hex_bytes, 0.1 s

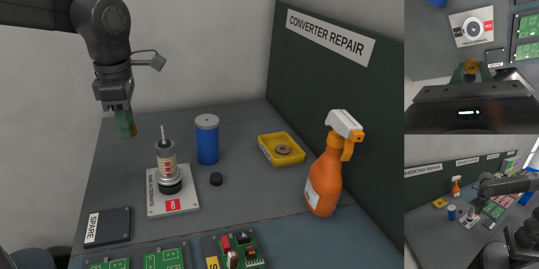R -174 311 492, 0 100 1, 10 1 -100, 36. Base. Camera 1434, -2 56 83, 100 4 0

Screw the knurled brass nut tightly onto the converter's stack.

8CF83C75E7F881E6C8FFF800800800
